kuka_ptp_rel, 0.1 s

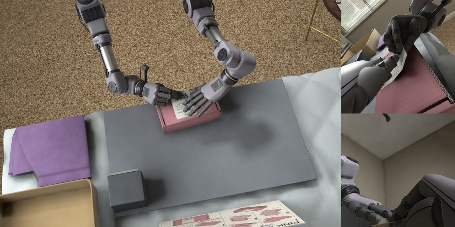R joints -17 -3 83 132 -57 -99, 366 0 804, 47 86 -20, 60 -15 79, 0, tips 16 41 124, 21 51 126, 5 53 125, -12 43 56, -28 40 51. L joints 5 -8 100 35 -97 -78, 420 104 772, 5 -9 -99, -9 99 -9, 29, tips 55 -104 74, 30 -143 97, 5 -153 102, -20 -144 98, -44 -122 85. Torso joints 540. Base. Camera 1212 -178 2216, -48 8 -87, 31 95 -9

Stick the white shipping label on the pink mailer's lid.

R: PTP_REL {A1 -0.01, A2 0.08, A3 0.03, A4 0.05, A5 0.01, A6 0.02}
L: PTP_REL {A1 0.04, A2 -0.01, A3 -1.36, A4 -0.06, A5 1.10, A6 -0.72}
L: GRIP(29.2)
